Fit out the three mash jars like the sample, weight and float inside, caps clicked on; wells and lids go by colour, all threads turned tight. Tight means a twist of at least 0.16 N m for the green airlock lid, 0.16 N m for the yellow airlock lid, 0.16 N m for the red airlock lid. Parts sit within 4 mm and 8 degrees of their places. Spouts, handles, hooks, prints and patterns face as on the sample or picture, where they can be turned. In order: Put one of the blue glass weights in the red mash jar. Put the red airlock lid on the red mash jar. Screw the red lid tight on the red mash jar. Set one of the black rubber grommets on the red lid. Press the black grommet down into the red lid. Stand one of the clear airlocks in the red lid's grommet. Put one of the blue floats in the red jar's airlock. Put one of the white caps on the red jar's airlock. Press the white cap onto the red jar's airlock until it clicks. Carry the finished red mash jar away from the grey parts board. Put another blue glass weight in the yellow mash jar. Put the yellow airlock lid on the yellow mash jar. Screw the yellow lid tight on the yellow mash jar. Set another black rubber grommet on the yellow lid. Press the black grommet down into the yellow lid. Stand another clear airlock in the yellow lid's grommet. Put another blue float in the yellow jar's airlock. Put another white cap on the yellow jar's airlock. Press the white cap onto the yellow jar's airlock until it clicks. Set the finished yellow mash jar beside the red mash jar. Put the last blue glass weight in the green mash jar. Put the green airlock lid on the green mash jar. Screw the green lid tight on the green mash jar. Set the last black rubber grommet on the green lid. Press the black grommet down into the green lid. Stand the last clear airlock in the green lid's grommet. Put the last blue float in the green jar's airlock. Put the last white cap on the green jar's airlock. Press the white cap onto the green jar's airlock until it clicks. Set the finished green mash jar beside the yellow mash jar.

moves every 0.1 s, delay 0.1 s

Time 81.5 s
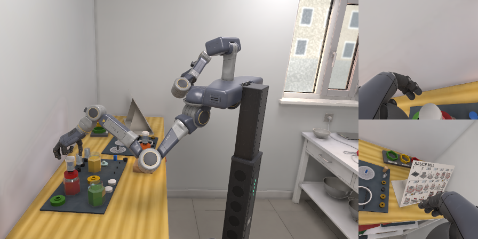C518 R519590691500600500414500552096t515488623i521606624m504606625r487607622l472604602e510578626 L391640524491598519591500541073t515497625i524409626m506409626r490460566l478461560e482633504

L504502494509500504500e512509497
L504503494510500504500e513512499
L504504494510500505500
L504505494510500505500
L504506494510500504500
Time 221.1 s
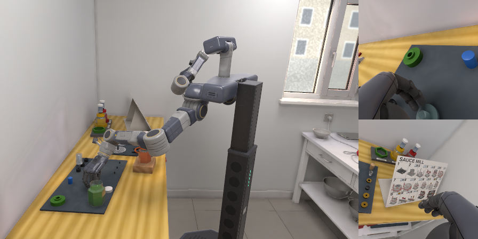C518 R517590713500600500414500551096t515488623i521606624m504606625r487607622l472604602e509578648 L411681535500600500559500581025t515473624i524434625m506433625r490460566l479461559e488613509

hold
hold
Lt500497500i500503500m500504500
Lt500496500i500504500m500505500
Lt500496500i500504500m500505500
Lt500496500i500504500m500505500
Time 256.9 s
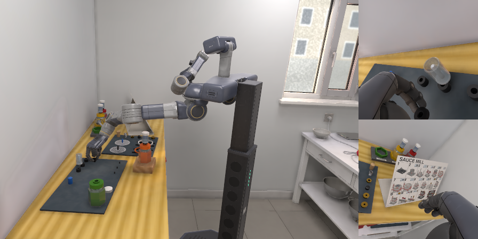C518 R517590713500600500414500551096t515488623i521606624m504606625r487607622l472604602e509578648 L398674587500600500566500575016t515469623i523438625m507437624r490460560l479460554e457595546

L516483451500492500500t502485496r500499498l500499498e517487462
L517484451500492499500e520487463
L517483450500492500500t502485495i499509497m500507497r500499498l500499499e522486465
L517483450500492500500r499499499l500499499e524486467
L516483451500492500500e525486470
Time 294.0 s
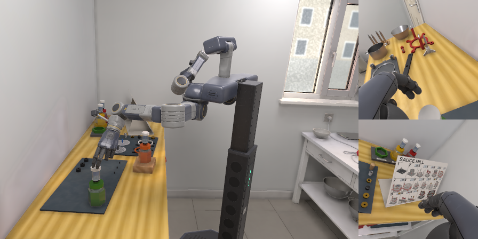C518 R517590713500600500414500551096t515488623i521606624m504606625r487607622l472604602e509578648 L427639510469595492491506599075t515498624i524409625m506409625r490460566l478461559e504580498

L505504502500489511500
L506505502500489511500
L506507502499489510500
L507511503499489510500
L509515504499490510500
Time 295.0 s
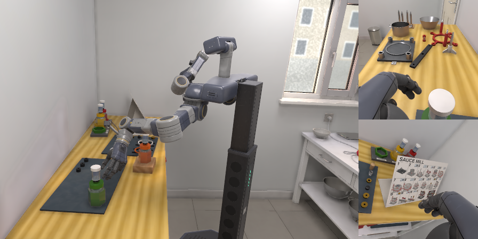C518 R517590713500600500414500551096t515488623i521606624m504606625r487607622l472604602e509578648 L432653513447581476459500591075t515498624i524409625m506409625r490460566l478461559e501594498

hold
L501499500
hold
hold
hold
L498504499
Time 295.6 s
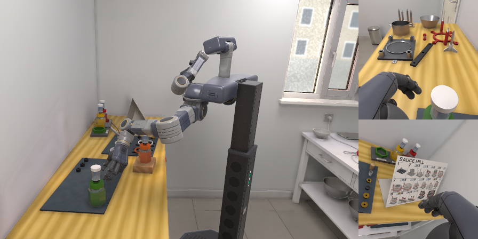C518 R517590713500600500414500551096t515488623i521606624m504606625r487607622l472604602e509578648 L433654513447581476459500591075t515498624i524409625m506409625r490460566l478461559e501595498

L494509497
L492511496
L492512496
L492512496
L491511496
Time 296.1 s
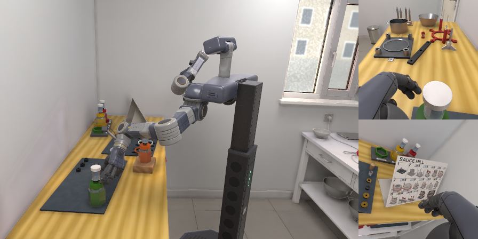C518 R517590713500600500414500551096t515488623i521606624m504606625r487607622l472604602e509578648 L429659511447581476459500591075t515498624i524409625m506409625r490460566l478461559e499598499

L492510497e493504504
L494509497e493502504
L497505498
hold
hold
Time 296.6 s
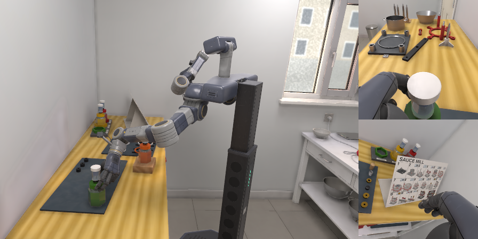C518 R517590713500600500414500551096t515488623i521606624m504606625r487607622l472604602e509578648 L425664509447581476459500591075t515498624i524409625m506409625r490460566l478461559e497600501

hold
hold
hold
Le506518500
Le511533501
Le512538504
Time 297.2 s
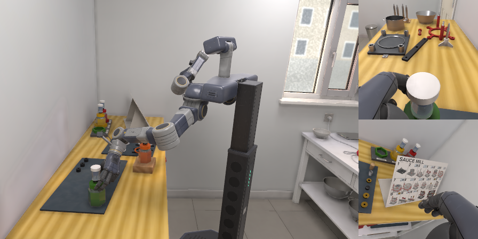C518 R517590713500600500414500551096t515488623i521606624m504606625r487607622l472604602e509578648 L425664509447581476459500591075t515498624i524409625m506409625r490460566l478461559e498603501

Le512538507
Le511538510
Le511538512
Le510537515
Le508534517
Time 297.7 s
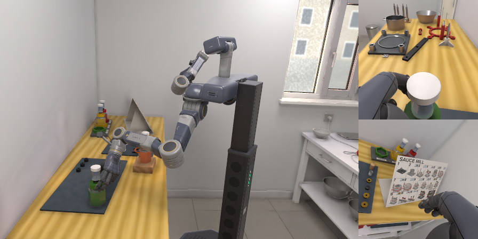C518 R517590713500600500414500551096t515488623i521606624m504606625r487607622l472604602e509578648 L425664509447581476459500591075t515498624i524409625m506409625r490460566l478461559e505623504

Le507532519
Le507532521
Le506530524
Le504528525
Le503526526
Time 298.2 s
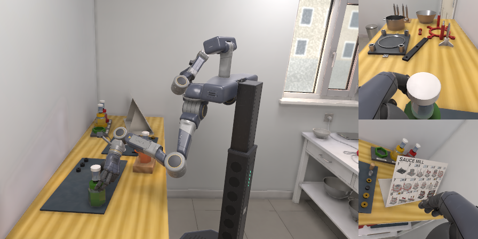C518 R517590713500600500414500551096t515488623i521606624m504606625r487607622l472604602e509578648 L425664509447581476459500591075t515498624i524409625m506409625r490460566l478461559e509641515

Le502524527
Le502521528
Le501519528
Le500517528
Le499515528
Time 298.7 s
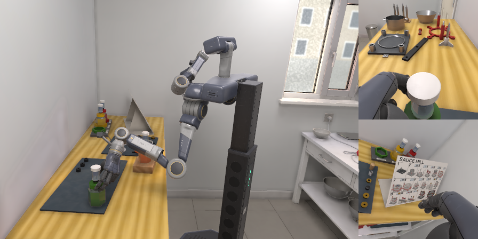C518 R517590713500600500414500551096t515488623i521606624m504606625r487607622l472604602e509578648 L425664509447581476459500591075t515498624i524409625m506409625r490460566l478461559e511653530

Le498512527
Le498510525
Le497509524
Le497508523
L502499501e497506522
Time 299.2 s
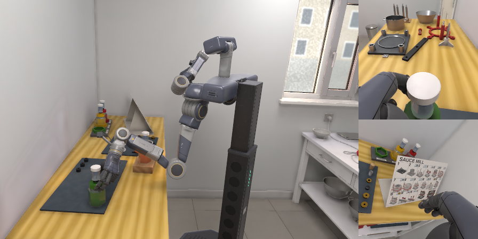C518 R517590713500600500414500551096t515488623i521606624m504606625r487607622l472604602e509578648 L425664509447581476459500591075t515498624i524409625m506409625r490460566l478461559e510660544

Le497504521
Le496503520
Le496503519
Le496502518
Lt500495500i500505500m500504500e496501516
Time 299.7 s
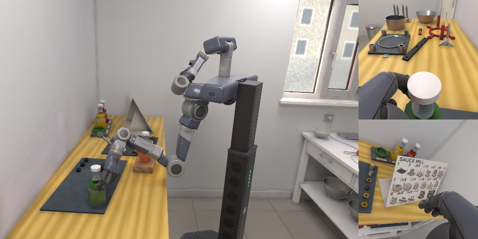C518 R517590713500600500414500551096t515488623i521606624m504606625r487607622l472604602e509578648 L425664509447581476459500591075t515498624i524409625m506409625r490460566l478461559e508663555

Lt500494500i500506500m500505500
Li500506500m500505500
Lt500495500i500506500m500505500
Lt500495500i500506500m500505500
Lt500495500i500505500m500505500
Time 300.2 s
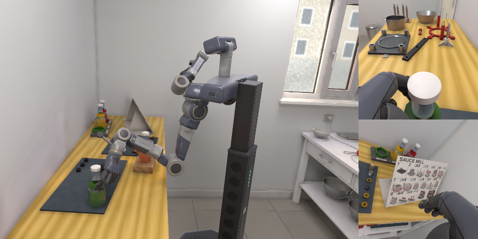C518 R517590713500600500414500551096t515488623i521606624m504606625r487607622l472604602e509578648 L425664509447581476459500591060t515491624i524417625m506416625r490460566l478461559e508663559

Lt500496500i499500500m500505500
Lt500501500m500505500
Lt501489499i499506500m500504499r500500499l500500499
L501499500500500500500t502477497i499513499m500509498r500500497l501500498
L501498501t502467493i499517498m500514496l501499497
L500490502500499500500r500500497
L497480504500498500500t503468493i499518497m500516496r500500497l501500497
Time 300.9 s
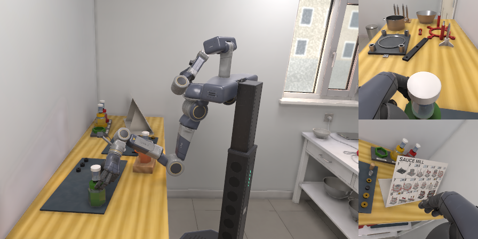C518 R517590713500600500414500551096t515488623i521606624m504606625r487607622l472604602e509578648 L425664509447581476459500591053t515487624i523419625m506419625r490460564l479461557e507663559

L491468509500496500500r500500497l500500498
L486458515500494501500r500500497l500500498
L482453519500493501500r500500497l500500498
L481453519499493500500
L481453519499493500500t506467492r500499498l500499498e455470513
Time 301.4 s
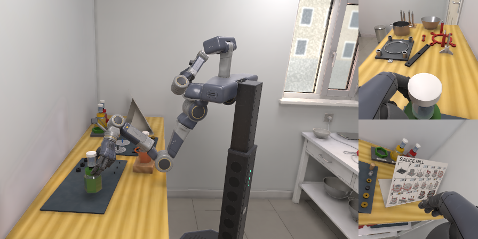C518 R517590713500600500414500551096t515488623i521606624m504606625r487607622l472604602e509578648 L418648514449581472451500587053t513487624i524420625m506420625r490460559l479460554e492656557

L481453519500493500500e457468525
L481454520500493500500e460464532
L481454520500493501500r499499499l500499499e464460534
L480454520500493501500e468456535
L480455520500493501500e472451534
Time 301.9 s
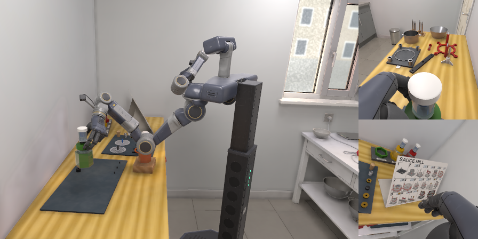C518 R517590713500600500414500551096t515488623i521606624m504606625r487607622l472604602e509578648 L407624524454581465440500580052t514487624i524420625m506420625r490459557l478459552e469637569

L480457520500493500500r500499499e479449532
L482461518499494500500e484449529
L487469514499496501500e490459521
L492478509500497501500e495470512
L498488504e497483505
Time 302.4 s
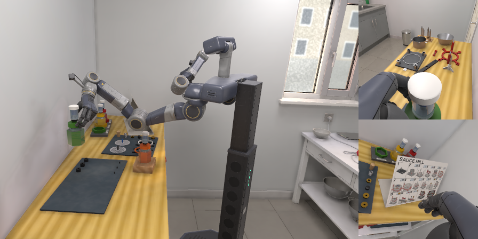C518 R517590713500600500414500551096t515488623i521606624m504606625r487607622l472604602e509578648 L396604534458582460431501572052t515487624i524420625m506420625r490458556l478459551e458612585

Le500495503
hold
L502497501
hold
hold
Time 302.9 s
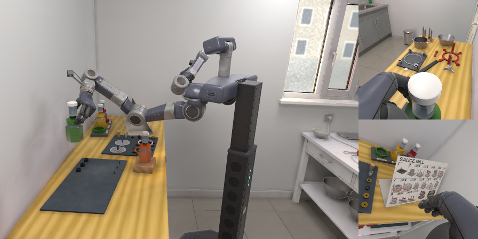C518 R517590713500600500414500551096t515488623i521606624m504606625r487607622l472604602e509578648 L394602534459582459430500571052t515487624i524420625m506420625r490458556l478459551e457608586

hold
hold
hold
L504497500
hold
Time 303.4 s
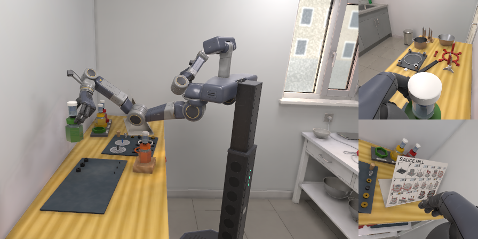C518 R517590713500600500414500551096t515488623i521606624m504606625r487607622l472604602e509578648 L394602534459582459430500571052t515487624i524420625m506420625r490458556l478459551e457608586

L503497501
hold
hold
B502498496
B508491482
B515482464
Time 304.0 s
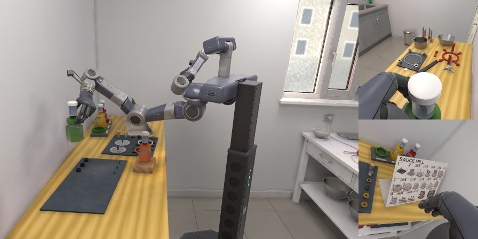C518 R517590713500600500414500551096t515488623i521606624m504606625r487607622l472604602e509578649 L394602535459582460430500572052t515487624i524420625m506420625r490458556l478459551e457608587

B521474449
B525470441
B525469441
B522472447
B517479460
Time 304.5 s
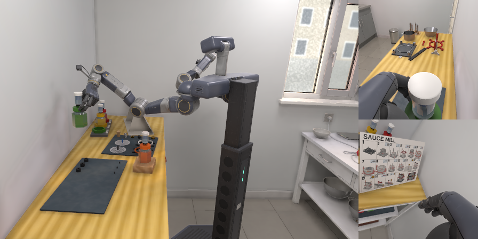C518 R536591741500600500425501566096t515488623i521606624m504606625r487607622l472604602e517578677 L383602588452581467445501583052t515487624i524420625m506420625r490458556l478459551e455608626

B509489478
B504496489
B509495483
B519488465
B528480449
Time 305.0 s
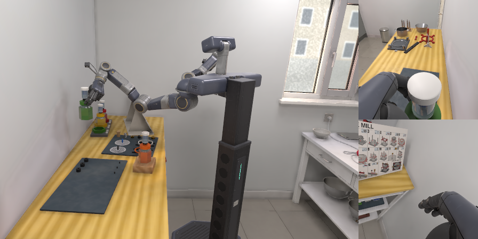C518 R549589749500600501432499573096t515488623i521606624m504606625r487607622l472604602e522578691 L381601612449582473453500588052t515487624i524420625m506420625r490458556l478459551e455608646

L504497517 B533476441
B534476440
B530479447
B521485461
B510492480
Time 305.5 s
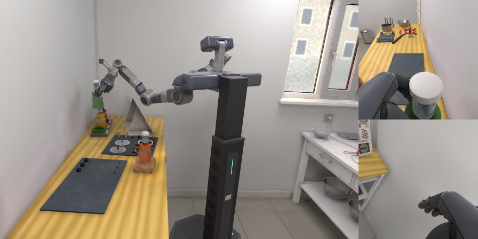C518 R572591776500600499448501586096t515488623i521606624m504606625r487607622l472604602e534578720 L380602677444581483472501596052t515487624i524420625m506420625r490458556l478459551e460608690

hold
hold
hold
hold
hold
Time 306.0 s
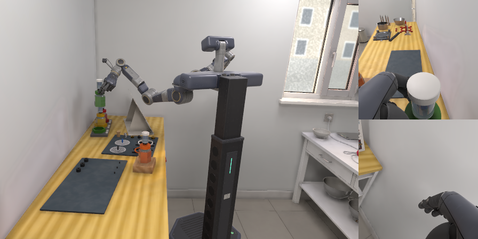C518 R576589774500600501451500587096t515488623i521606624m504606625r487607622l472604602e537578724 L381602681444582486475500597052t515487624i524420625m506420625r490458556l478459551e462608696

hold
hold
hold
hold
hold
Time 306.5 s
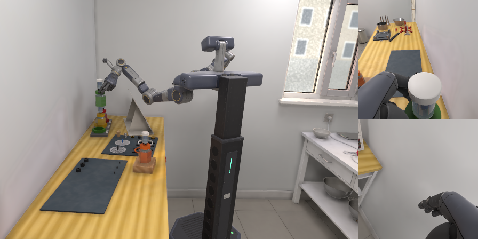C518 R576590776500600500451500587096t515488623i521606624m504606625r487607622l472604602e537578724 L381602683444582486475500597052t515487624i524420625m506420625r490458556l478459551e462608697

hold
hold
hold
hold
L501504504500503500500e505502504
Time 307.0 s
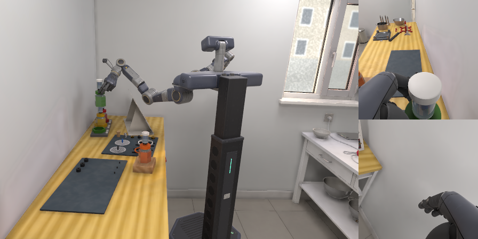C518 R576590776500600500451500587096t515488623i521606624m504606625r487607622l472604602e537578724 L381602684444582486475500597052t515487624i524420625m506420625r490458556l478459551e462608697

L498513510500507500500e512507508
L495522517500511501500
L493528522500515501500
L493533525500517500500
L492535525500517500500
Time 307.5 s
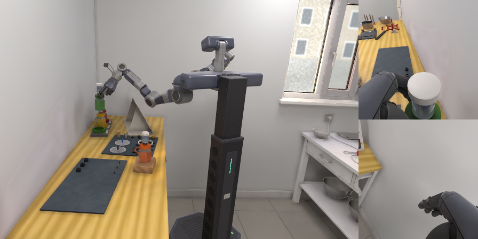C518 R576590776500600500451500587096t515488623i521606624m504606625r487607622l472604602e537578724 L378612691442581495491500600052t515487624i524420625m506420625r490458556l478459551e467614699

L491535525500517500500
L491534525501517501500
L492533524501517501500
L493530522500516500500
L495522517500512500500
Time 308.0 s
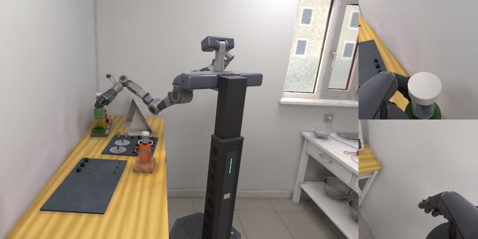C518 R576590776500600500451500587096t515488623i521606624m504606625r487607622l472604602e537578724 L372632705443581513523500597052t515487624i524420625m506420625r490458556l478459551e472626697

L498513511500508501500
L500504505
L502499501500501500500
hold
hold
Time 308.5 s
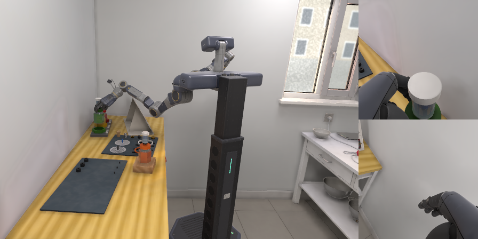C518 R576590776500600500451500587096t515488623i521606624m504606625r487607622l472604602e537578724 L370640711446581520535500594052t515487624i524420625m506420625r490458556l478459551e474630696

hold
hold
hold
L502496500
hold
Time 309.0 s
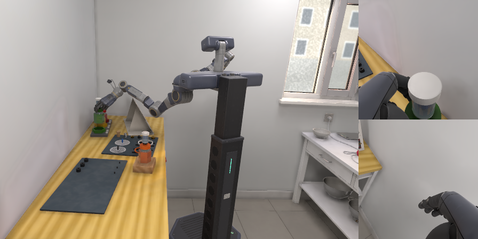C518 R576590776500600500451500587096t515488623i521606624m504606625r487607622l472604602e537578724 L370640711446582520535500594052t515487624i524420625m506420625r490458556l478459551e474630696

hold
hold
hold
hold
L502496499501500501500
